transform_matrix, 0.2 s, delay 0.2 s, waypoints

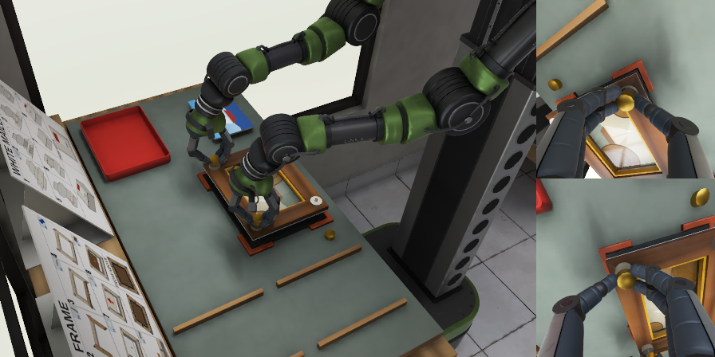R 619 -182 966, -14 2 -99, -98 16 14, 16, tips 0 -18 145, 12 14 146, -12 16 147. L 617 35 966, -13 8 -99, 83 -53 -15, 15, tips 0 18 145, 12 -14 146, -12 -15 147. Base. Camera 1028 715 1886, -38 -60 -71, -87 49 5
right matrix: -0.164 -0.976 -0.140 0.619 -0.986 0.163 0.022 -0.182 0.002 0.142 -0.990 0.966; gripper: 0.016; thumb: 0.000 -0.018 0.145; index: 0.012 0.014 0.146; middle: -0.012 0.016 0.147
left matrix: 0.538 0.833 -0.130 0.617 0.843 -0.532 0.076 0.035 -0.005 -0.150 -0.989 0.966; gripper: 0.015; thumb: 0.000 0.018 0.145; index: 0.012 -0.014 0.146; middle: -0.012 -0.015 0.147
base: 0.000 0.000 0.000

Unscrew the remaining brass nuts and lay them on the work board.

right matrix: -0.142 -0.980 -0.138 0.619 -0.990 0.141 0.019 -0.183 0.001 0.139 -0.990 0.968; gripper: 0.002; thumb: 0.000 -0.010 0.142; index: 0.012 0.010 0.145; middle: -0.012 0.009 0.145
left matrix: 0.516 0.848 -0.122 0.619 0.857 -0.511 0.070 0.034 -0.003 -0.141 -0.990 0.968; gripper: 0.000; thumb: 0.000 0.009 0.143; index: 0.012 -0.009 0.145; middle: -0.012 -0.009 0.145
base: -0.001 0.000 -0.001
